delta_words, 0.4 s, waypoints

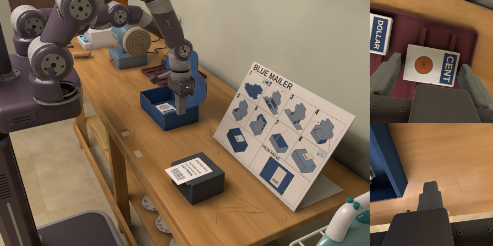R -12 609 1089, 1 100 0, 48 -1 -87, 0. L 10 699 1631, 36 90 24, 56 0 -83, 94. Base. Camera 724, 0 52 86, 100 0 0

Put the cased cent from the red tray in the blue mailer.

R right 0 L down 1 close 19 B500500500
